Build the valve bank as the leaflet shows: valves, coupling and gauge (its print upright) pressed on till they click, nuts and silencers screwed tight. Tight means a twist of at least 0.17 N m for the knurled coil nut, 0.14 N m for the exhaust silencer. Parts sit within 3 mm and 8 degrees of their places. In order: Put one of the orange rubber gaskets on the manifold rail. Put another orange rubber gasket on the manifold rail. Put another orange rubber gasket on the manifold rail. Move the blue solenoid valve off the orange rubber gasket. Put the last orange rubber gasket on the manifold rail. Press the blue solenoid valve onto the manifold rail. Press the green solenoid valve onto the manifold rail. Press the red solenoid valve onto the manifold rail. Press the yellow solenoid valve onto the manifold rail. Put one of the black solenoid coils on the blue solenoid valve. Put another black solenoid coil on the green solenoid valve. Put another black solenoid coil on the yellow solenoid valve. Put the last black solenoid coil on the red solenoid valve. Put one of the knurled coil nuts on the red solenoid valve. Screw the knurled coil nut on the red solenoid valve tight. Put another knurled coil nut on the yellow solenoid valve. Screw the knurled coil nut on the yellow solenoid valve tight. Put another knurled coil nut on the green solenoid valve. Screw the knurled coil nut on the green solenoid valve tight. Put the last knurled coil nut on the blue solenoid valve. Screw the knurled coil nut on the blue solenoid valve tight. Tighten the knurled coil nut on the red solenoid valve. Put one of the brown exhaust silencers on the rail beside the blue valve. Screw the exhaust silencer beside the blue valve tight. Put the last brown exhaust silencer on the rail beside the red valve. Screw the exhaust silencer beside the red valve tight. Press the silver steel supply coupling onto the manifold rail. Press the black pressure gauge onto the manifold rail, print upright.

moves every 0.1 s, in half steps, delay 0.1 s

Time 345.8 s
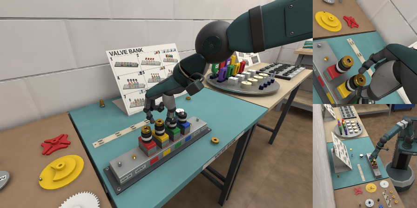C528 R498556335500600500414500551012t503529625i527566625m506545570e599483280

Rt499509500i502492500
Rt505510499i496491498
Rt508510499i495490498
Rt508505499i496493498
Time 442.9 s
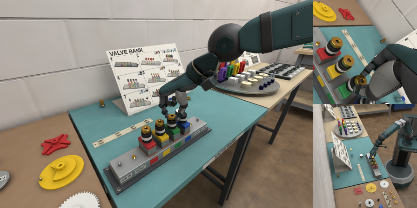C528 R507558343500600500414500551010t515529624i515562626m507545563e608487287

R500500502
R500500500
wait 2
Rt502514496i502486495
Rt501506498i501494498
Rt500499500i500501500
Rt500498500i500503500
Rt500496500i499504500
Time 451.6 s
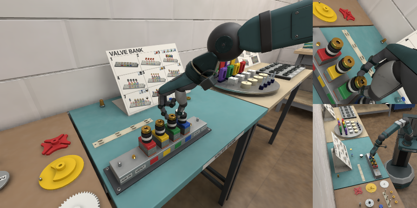C528 R507557343500600500414500551005t503532623i522558624m507545570e608487287

Ri500507501
Rt506495501i498505501
Rt506497500i496502500
Rt506498500i495501500
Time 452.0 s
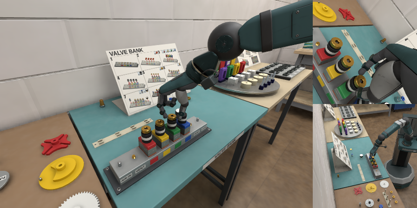C528 R507557343500600500414500551015t509525624i520565625m507545570e608487287

Rt499500500i501500500
Rt501501500i499502500m500499502
Rt502502500i497502500m499499505
Ri497502500
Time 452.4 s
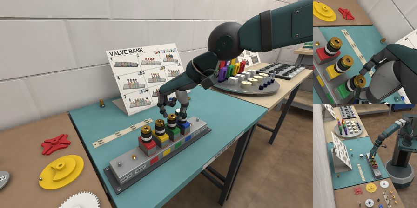C528 R507557343500600500414500551016t512524624i518567625m507544571e608487287

R501492506t502497500i498505500
R504478520500504500500
R509470543500508500500
R515474570500512500500
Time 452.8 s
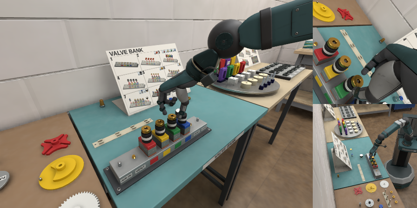C528 R507555345500600500415500552020t515523624i515571625m506544574e608487287

R519484592500514500500
R522492604500516500500
R524496607500518500500
R528498606500518500500
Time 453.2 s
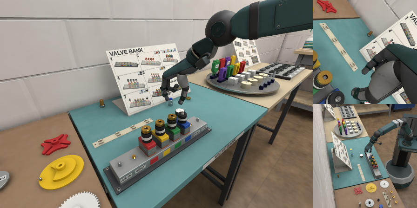C528 R511551364501600500421501561021t515522624i515572625m506544574e605492296

R534500605502516502500
R540500604502516502500
R544500601500516500500
R546500601500516500500
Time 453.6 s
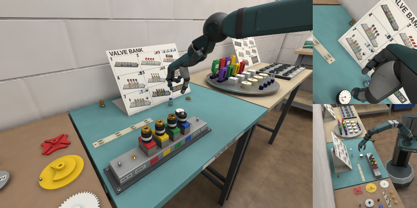C528 R518551385500600500429500571021t515522624i515572625m506544574e604498306

R549502598502516500500
R555502595502516500500
R556508594502516500500
R556520593500516500500
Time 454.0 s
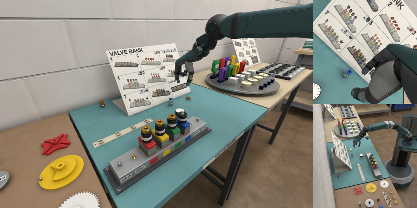C528 R528551405500600500437501578021t515522624i515572625m506544574e604507317

R553536587500514500500
R545554580502512500500
R534570566502510502500
R521584551
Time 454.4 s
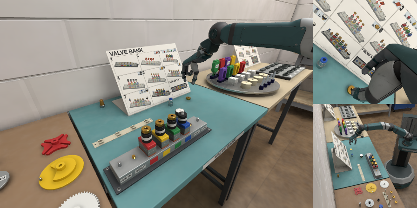C528 R538560422500600500445501584021t515522624i515572625m506544574e605518327

R510580531500504500500
R501562516
R500538508
R501522504
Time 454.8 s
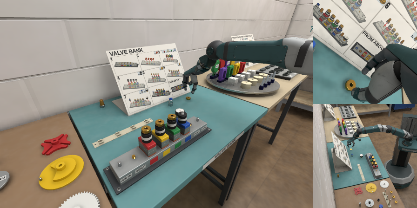C528 R539575427500600499447501585021t515522624i515572625m506544574e604523330

R500510502
hold
hold
hold
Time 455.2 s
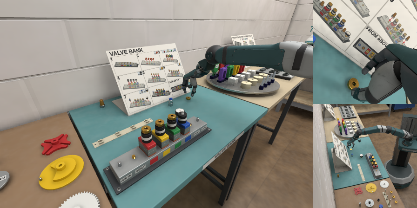C528 R539577428500600500447500585021t515522624i515572625m506544574e604523330

R500514500
R498528498
R498532498
R500524500
R502514500
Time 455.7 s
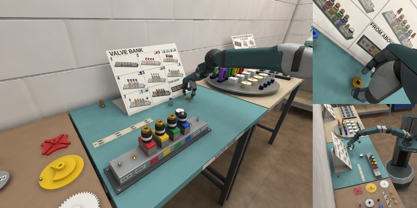C528 R539581428500600499447500585021t515522624i515572625m506544574e604524330

hold
hold
hold
Rt501504500i500497500
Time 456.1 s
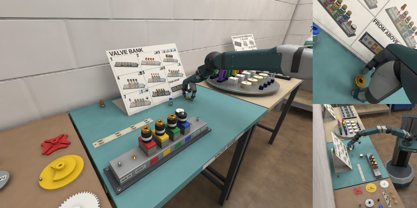C528 R539583428500600500447500585021t515522624i515572625m506544574e604524330

hold
Ri500496500
Rt500503500i500497500
Ri500496500
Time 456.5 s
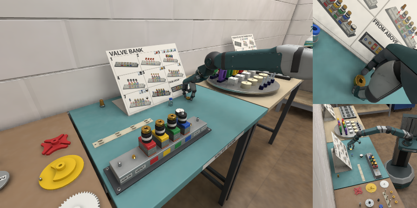C528 R539583428500600500447500585016t515525624i516569625m506544574e604524330

Rt500502500
Rt500503500i500496500
Ri500496500
Rt500498500i500499500
Rt500502499i500498499m500500499
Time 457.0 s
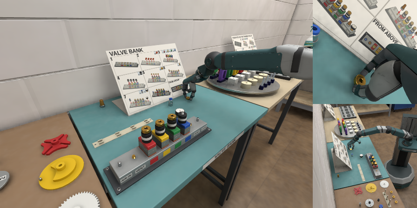C528 R539583428500600500447500585012t515528624i516565625m506544574e604524330

Rt500507498i500494498m500500497
Rt501510498i501491498
Rm500500497
R500498500m500500497
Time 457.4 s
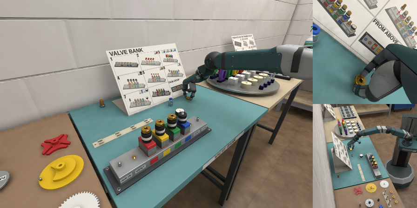C528 R539583428500600500447500585010t515529623i515564625m506544572e604524330

Rt501509498i501491497m500500497
Rm500500497
R500496500m500500497
R500492500
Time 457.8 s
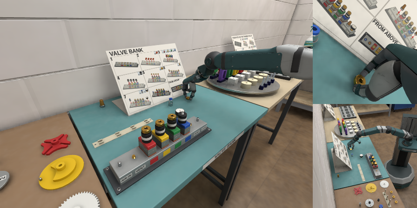C528 R539583428500600500447500585010t515529624i516563625m506544568e604524330

R498478498m500500497
R492458493500498500500
R479442480500496500500t501510498m500500497
R461438459500492500500
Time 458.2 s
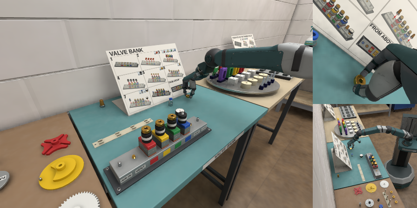C528 R538577427500600500447500585010t515529624i516563625m506544565e604522329

R443444442500488500500
R433454432500486500500
R426464428500484500500
R425472424500484500500
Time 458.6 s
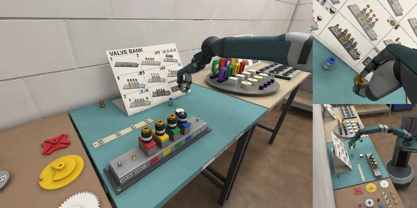C528 R527566415500600500440500580010t515529624i515563625m506544563e600517323

R426474421500484500500
R432476418500484500500
R433476414500484500500
R435478411498484500500
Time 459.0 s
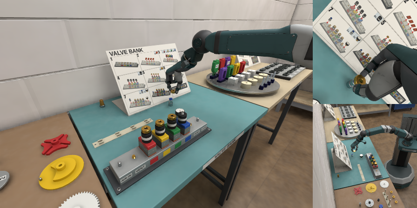C528 R512561399500600500431500572010t515529624i515563625m506544563e595513316

R437476411498484500500
R440478408500484500500
R444476406500484500500
R445474405500484500500
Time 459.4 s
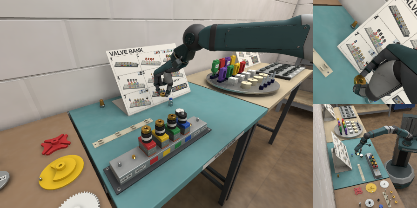C528 R501557384500600500424500565010t515529624i515563625m506544563e593510310

R447476405500484500500
R451476404500484500500
R455476401500484500500
R459476400500484500500
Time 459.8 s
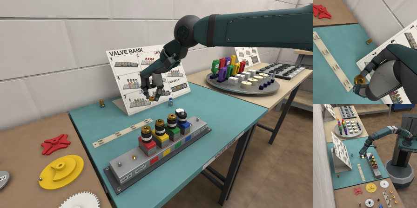C528 R490551362500600500416500555010t515529624i515563625m506544563e590506300

R464478407498486500500
R472480422498488500500
R481488447500492500500
R490496473
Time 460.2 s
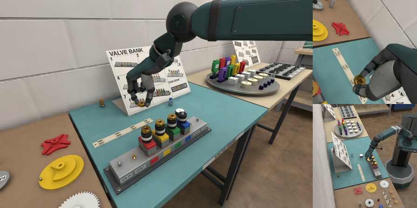C528 R484547347500600500412500547010t515529624i515563625m506544563e589504295

hold
hold
hold
R500498498
hold
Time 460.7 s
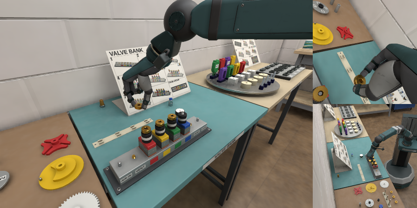C528 R483547343500600500411500545010t515529624i515563625m506544563e589503293

R500498498500500500500
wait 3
B496500500
B484500500
B468500500
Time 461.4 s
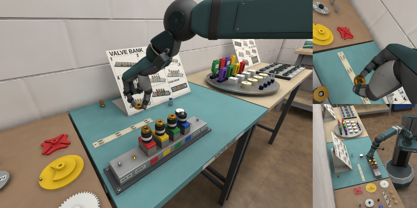C528 R483547343500600500411500545010t515529624i515563625m506544563e589503293

B454500500
B446500501
B444500501
B448500501
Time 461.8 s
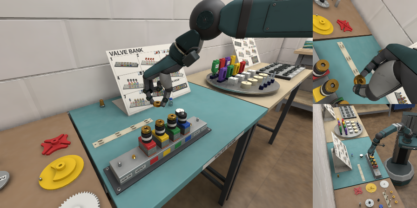C528 R502547347500600500411500545010t515529624i515563625m506544563e611503298

B458500500
B474500500
R496502499
hold
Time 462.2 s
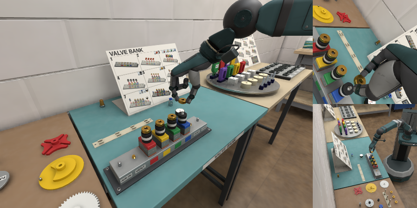C528 R517546350500600500411500545010t515529624i515563625m506544563e623503300

hold
hold
R503508504
R503516505
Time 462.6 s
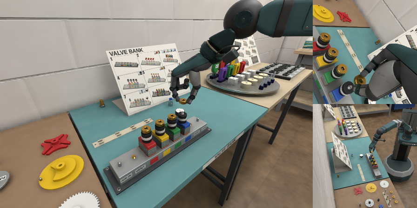C528 R516547350500600500411500545010t515529624i515563625m506544563e623503300

R503516505
R502510502
hold
hold
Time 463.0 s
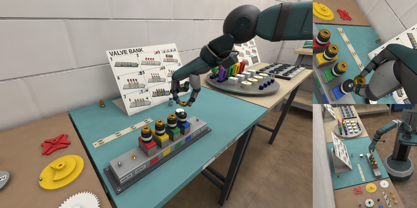C528 R517550350500600500411500545010t515529624i515563625m506544563e623503300

hold
hold
hold
R500502502
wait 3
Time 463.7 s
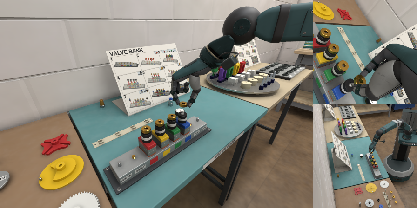C528 R517550350500600500411500545010t515529624i515563625m506544563e623503300

R500508500
R500518498
R500522498
R500518498
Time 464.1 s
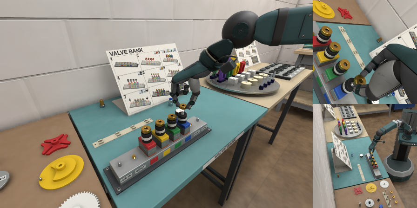C528 R517553350500600500411500545010t515529624i515563625m506544563e623503300

R500514500
R500512500t502510497i501492498m500501500
R502508500
R502506500
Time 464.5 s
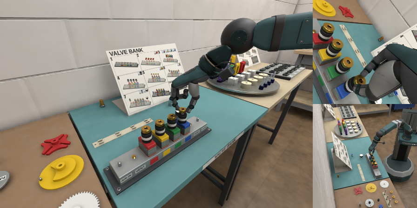C528 R517556350500600500411500545010t515529624i515564625m506545563e623503300

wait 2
Rt501508498i501493498
Rt500499500i500501500m500500502
Rt500495500i500505500m500500503
Rt496496500i504504500
Rt490499500i509500500m500500502
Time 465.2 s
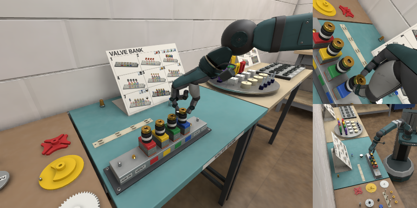C528 R517556350500600500411500545014t515527624i516567625m506545565e623502300

Rt486504500i513496500m500500502
Rt487507500i512493500
Rt494508500i506493500m500500502
Rt502509500i499492499
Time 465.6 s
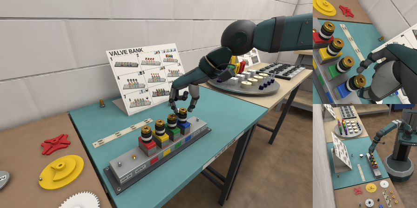C528 R517556350500600500411500545010t501529624i529564625m506545567e623502300

Rt507510499i494490498
Rt509507499
Ri496494498m500500501
Rt508505499i496494497
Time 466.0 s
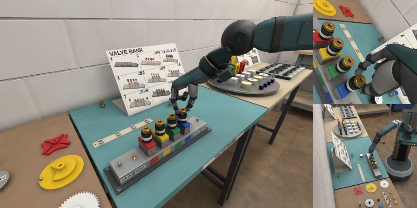C528 R517556350500600500411500545002t502535624i528559625m506545568e623502300

Rt509505499i495495497
Rt510505498i494495497
Rt511505498i493495498
Rt511507498i493494498
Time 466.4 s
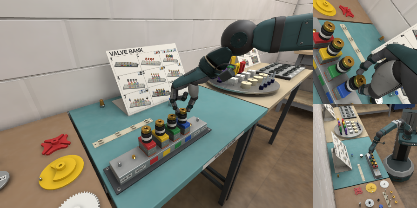C528 R517556350500600500411500545005t505533624i524561625m506545569e623502300

Rt511508498i494492498
Rt510509497
Rt505500500i498500500
Rt502498500i499502500
